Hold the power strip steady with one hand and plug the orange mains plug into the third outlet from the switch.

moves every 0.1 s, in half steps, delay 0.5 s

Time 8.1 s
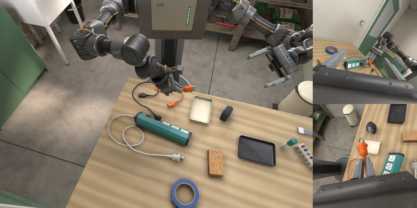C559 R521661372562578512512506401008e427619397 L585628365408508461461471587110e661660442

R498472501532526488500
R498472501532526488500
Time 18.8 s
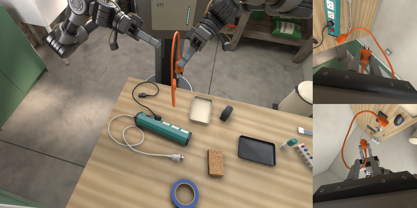C559 R493606378585524454513576563030e390633416 L515617361440561448479425437025e615587407

R470548460468476516500 L507518506495532474500
R468548461468478516500 L508518505496534474500
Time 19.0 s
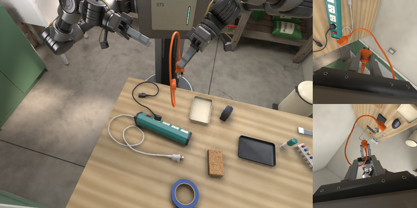C559 R485607379587524457507581559055e385636420 L515618362440564451471426440025e615587407

R470548460468478518500 L508518505496534474500
R470548460467478519500 L508518505496534474500
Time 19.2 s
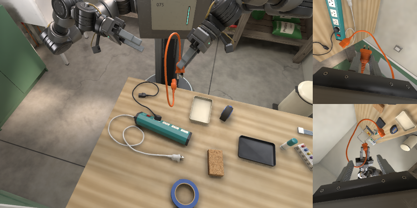C559 R481611376588525461498586551072e383640422 L516620362441568457458428444025e614587406

R470546460467476519500 L508518505495532474500
R468548461467476519500 L510518505495532474500
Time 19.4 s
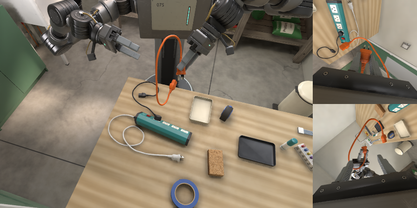C559 R478616372590527465489591541072e382642423 L516622362443573462447432450025e613586406

R468546461468478518500 L510518503496532474500
R470548460468478518500 L510518503496532474500
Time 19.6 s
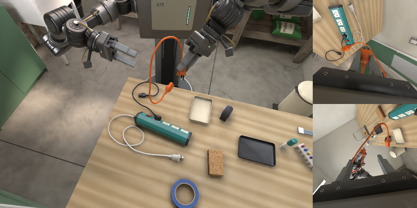C559 R475620368591528469482594530072e382643424 L517624363445577467436436458025e611585406

R470548460468478516500 L510516503496532474500
R470550460467476519500 L510518505496534474500
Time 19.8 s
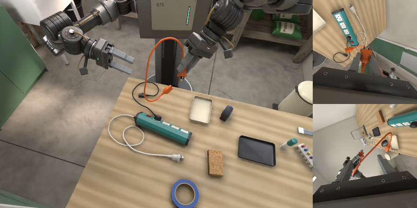C559 R472625364591531473474595518072e382642424 L518626363448581472426441466025e608583406

R470548460467478519500 L512518504496534474500e460470513
R473548461467478519500e515454484 L510518503495532474500e456462521
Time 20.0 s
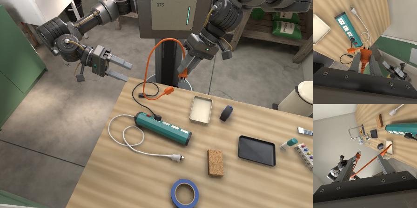C559 R470628362591533476469595509072e382642423 L519627364452584475420446473025e607582406

R475550462468478518500e517454483 L511516502495532474500e455462521
R485552467468476518500 L511516502496532474500e452470516
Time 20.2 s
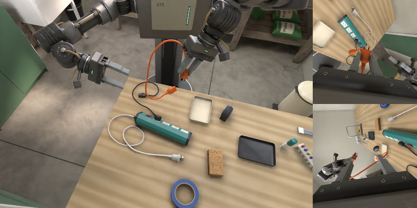C559 R466634357591536480462592494072e384639422 L520629364458588480412455485025e602579407

R498556471468478518500 L511516502496532474500
R517564477467478519500 L513522500496532474500
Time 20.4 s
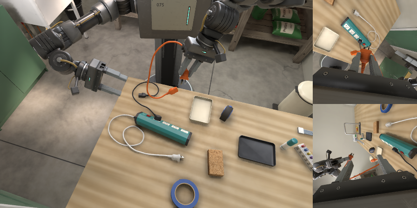C559 R463639353590540483458588481072e385636420 L521631364464592483407462496025e598577407

R535568485467478519500 L511528500496534474500
R550570492468478518500 L508548499496530478500
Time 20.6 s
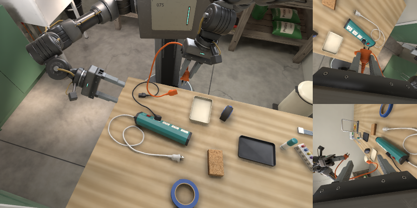C559 R461642350589542484455585471072e386634419 L522633364468594485405469504025e596575409

R561572497468478518500 L504576494497526480500
R565574497470478516500 L503604490497518486500
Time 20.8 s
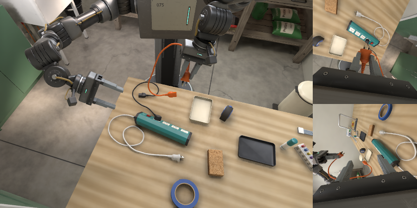C559 R459648346587547487453577457072e389629416 L523635365477596487404479517025e589571411

R570574497471480515500 L500618487499510492500
R568574498475484514500 L497622486
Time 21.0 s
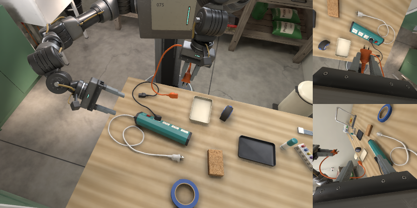C559 R461654344585551488452568445072e392629414 L524637364484598488405488527025e585570411

R571568501479486512500 L495622487500502500500
R570568504484490508500 L496616489
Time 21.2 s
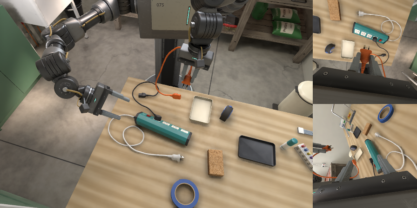C559 R466661343583555489453559435072e394631412 L524641364490599488407495537025e582571410

R570564504489492506500 L494604489
R562558505 L495584491
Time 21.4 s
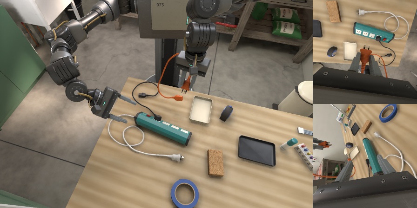C559 R472668343581558490455550426072e397634410 L525652363494599487409500542025e581576406

R548544503496498501500 L497564493
R531528503 L499540496
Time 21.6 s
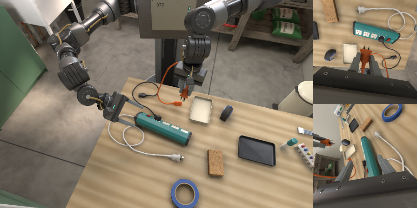C559 R479675343579561489457542420072e400637408 L524663362494599488410500543025e580583401

R516514503 L499520498
hold
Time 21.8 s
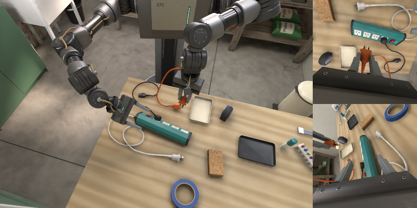C559 R485681343578562489459537417072e403640406 L524674361494599488410500543025e580590398

hold
hold
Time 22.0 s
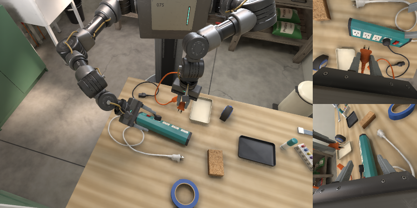C559 R490685343577563489459535416072e405641405 L523681360494599488410500543025e579592397

R500498500
hold
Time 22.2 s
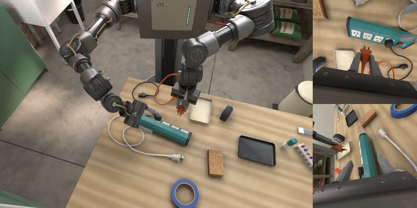C559 R494689343577563489459535415072e407644405 L523686359494599487410500543025e579596395

hold
hold
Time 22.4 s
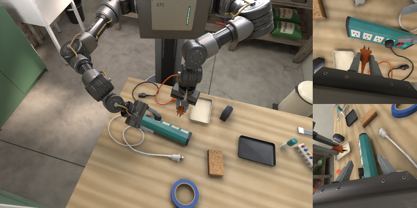C559 R494689344577563489459534415072e407644405 L523686359494599487410500543025e579596395

hold
hold
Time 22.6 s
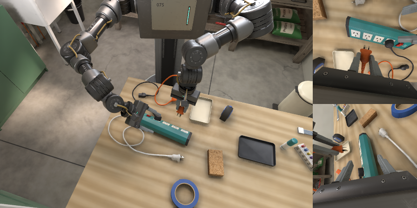C559 R494689344577563489459534415072e407644405 L523686359494599487410500543025e579596395

hold
hold
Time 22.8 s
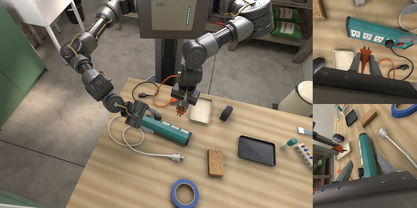C559 R494689343577563489459534415072e407644405 L523686359494599487410500543025e579596395

hold
hold
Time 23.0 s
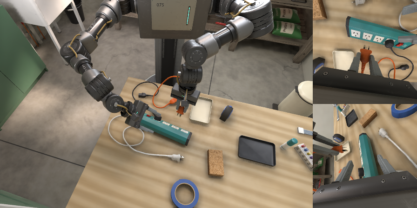C559 R494689344577563489459535415072e407644405 L523686359494599487410500543025e579596395

hold
R510518498500500500496 L497520497
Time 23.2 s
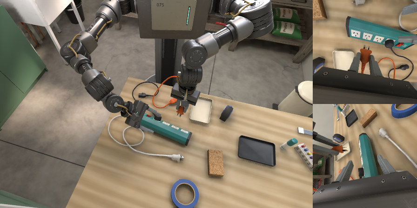C559 R494689343577563489459535415072e407644405 L523686359494599487410500543025e579596395

R521536499 L494540489
R532556499 L494556483
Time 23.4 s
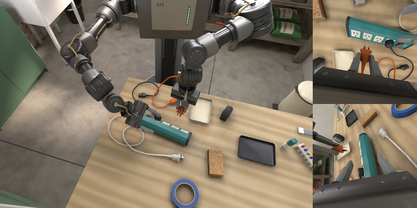C559 R494689343577563489459535415072e407644405 L523686359494599487410500543025e579596395

R532560499 L493556475
R527554503 L490546480
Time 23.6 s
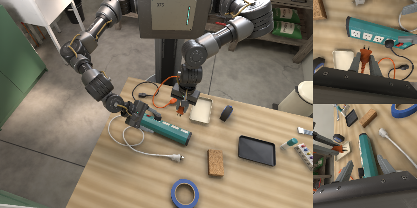C559 R494689343577563489459535415072e407644405 L523686359494599487410500543025e579596395

R519540506499500503500 L490534485
R510522505 L495516491
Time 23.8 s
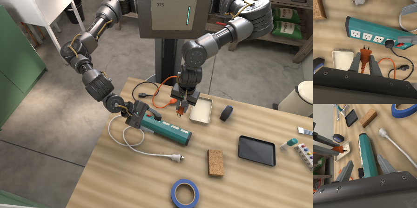C559 R495691343577563489459534415071e407644405 L523688359494599487410500543025e579596395

hold
hold
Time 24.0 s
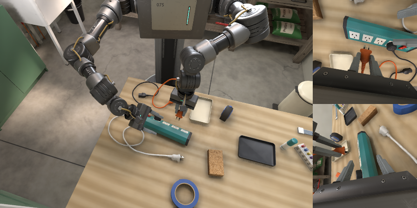C559 R499698343577563489460535415068e411649404 L522695356494599488410500543025e576602393

R500498500500500500460
R500498500499500498460
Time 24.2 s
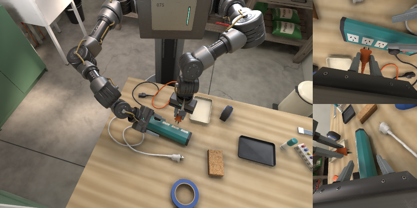C559 R501702343577563489459534415068e413651403 L521698355494599488410500543025e575605392

R500498500499500498460
L500500500
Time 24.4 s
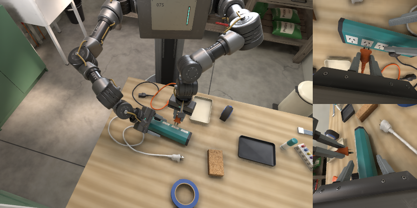C559 R501703344576564489459534415068e413652403 L521699354494599487410500543025e574606392

R501500502
R501500502500500500460
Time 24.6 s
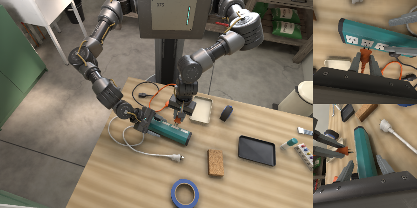C559 R501703344576564489459534415068e413652403 L521699354494599487410500543025e574606392

R501502502501500502490
R501506502501500502490
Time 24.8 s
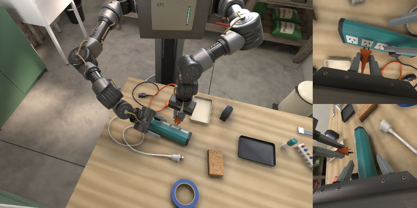C559 R501703344577563488459534415068e413652403 L521699354494599487410500543025e574606392

R501506502503500501490
R501510502500500500490
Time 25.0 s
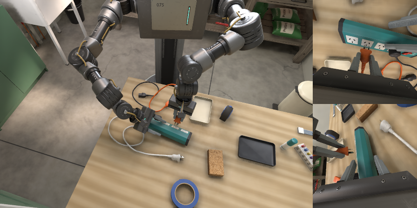C559 R501703344577563488460534415044e413652404 L521699354494599487410500543025e574606392

R501514502
R501516502501500502500
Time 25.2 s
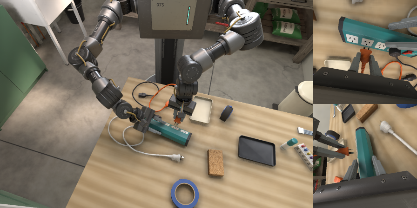C559 R501702344577563488459534415042e413652404 L521699354494599487410500543025e574606392

hold
hold
hold
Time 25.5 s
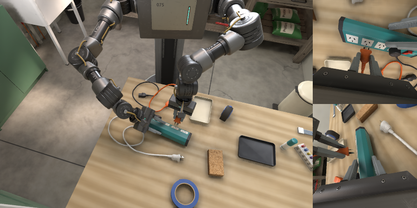C559 R501702344577563488459534415042e413652403 L521699354494599487410500543025e574606392

hold
hold
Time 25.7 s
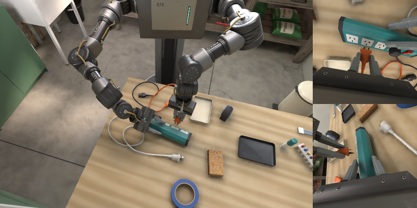C559 R501702344577562488459534415042e413652404 L521699355494599487410500543025e574606392

hold
L500500496
hold
